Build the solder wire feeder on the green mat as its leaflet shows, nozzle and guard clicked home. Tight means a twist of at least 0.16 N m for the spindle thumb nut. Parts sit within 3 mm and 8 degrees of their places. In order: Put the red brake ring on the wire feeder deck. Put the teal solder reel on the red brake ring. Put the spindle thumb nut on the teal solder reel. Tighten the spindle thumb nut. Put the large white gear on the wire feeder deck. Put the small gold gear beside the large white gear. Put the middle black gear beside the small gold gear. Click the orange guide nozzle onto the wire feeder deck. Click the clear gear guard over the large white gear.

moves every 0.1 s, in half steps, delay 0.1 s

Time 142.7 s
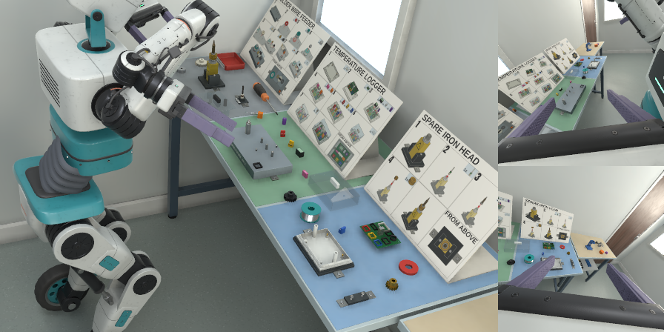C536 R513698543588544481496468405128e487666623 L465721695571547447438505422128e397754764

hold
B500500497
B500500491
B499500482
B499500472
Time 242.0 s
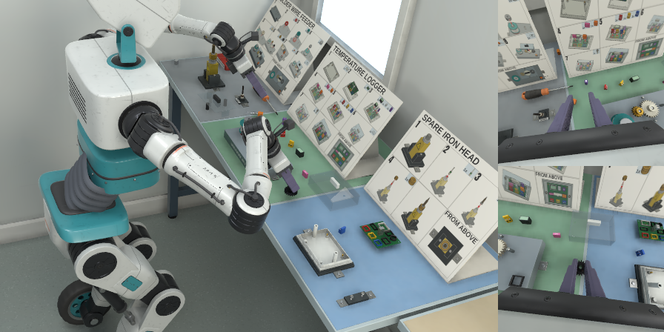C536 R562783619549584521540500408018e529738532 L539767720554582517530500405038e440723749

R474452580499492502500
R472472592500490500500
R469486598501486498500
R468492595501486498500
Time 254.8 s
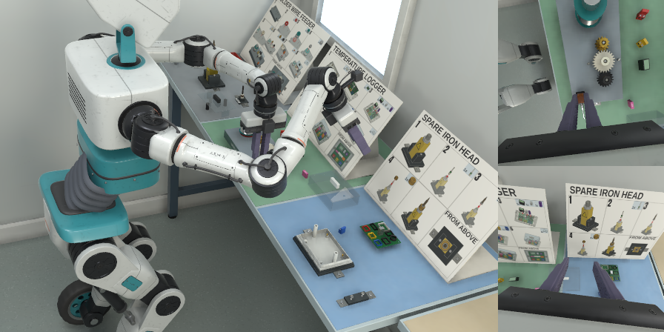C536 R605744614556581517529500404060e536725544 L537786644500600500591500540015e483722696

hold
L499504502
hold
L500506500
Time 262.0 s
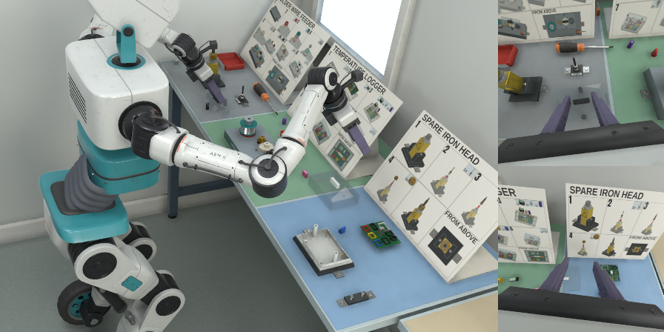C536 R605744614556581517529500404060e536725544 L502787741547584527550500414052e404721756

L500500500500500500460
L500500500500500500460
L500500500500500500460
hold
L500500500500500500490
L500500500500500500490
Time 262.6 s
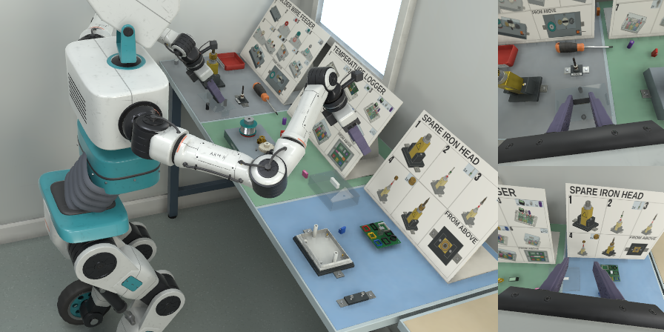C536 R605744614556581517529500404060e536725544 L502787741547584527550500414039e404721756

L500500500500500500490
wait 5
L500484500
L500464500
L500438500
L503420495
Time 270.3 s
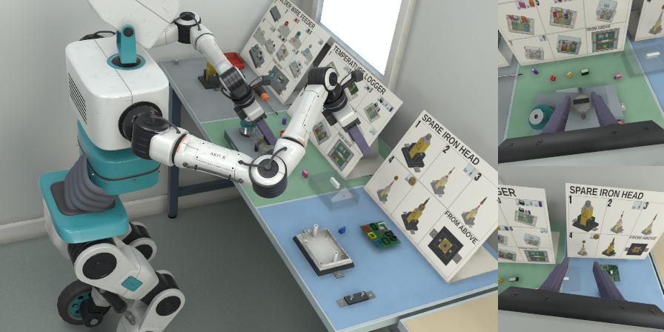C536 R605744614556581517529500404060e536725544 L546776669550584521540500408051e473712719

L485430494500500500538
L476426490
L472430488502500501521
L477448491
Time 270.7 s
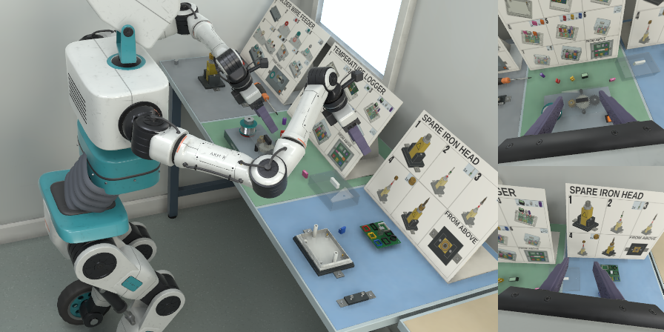C536 R605744614556581517529500404060e536725544 L541760667550584522539500408100e472704719

L485468494
L493484496
L497494498
hold
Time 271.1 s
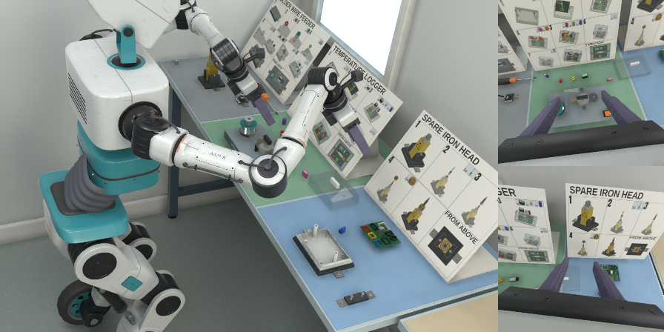C536 R605744614556581517529500404060e536725544 L539756666550584522539501408100e471701718

hold
hold
hold
hold
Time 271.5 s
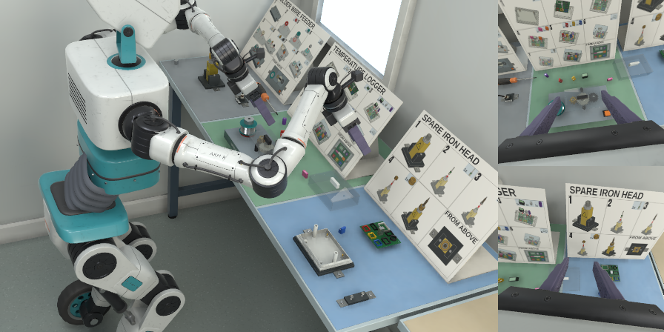C536 R605744614556581517529500404060e536725544 L539756666550584522539501408100e471701718

hold
hold
hold
hold
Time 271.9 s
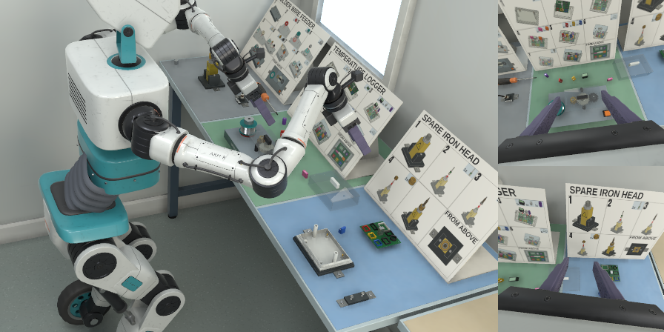C536 R605744614556581517529500404060e536725544 L539756666550584522539501408100e471701718

done
